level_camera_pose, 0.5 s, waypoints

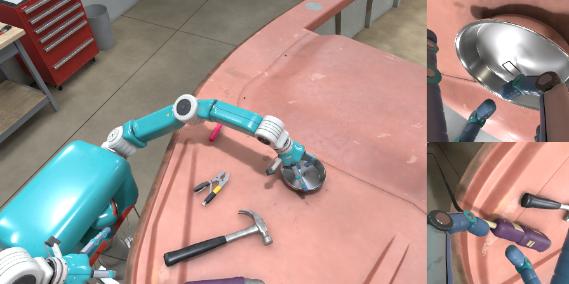R -257 727 177, 42 88 22, 91 -40 -13, 29, tips 0 -21 111, 96 0 109, 0 21 111, -97 0 108. L 300 803 525, 64 77 -9, -76 64 10, 12, tips 0 13 111, 82 0 119, 0 -12 111, -81 0 120. Camera 2170, 0 79 62, 100 0 0
R436682294542588522591460487029t500500500i500500500m500500500r500500500 L575701381564577491424564510012t500500500i500500500m500500500r500500500

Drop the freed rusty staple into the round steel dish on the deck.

Ri501500499 L575701381564577491424564510040t500514501i512500491m500486500r486500490
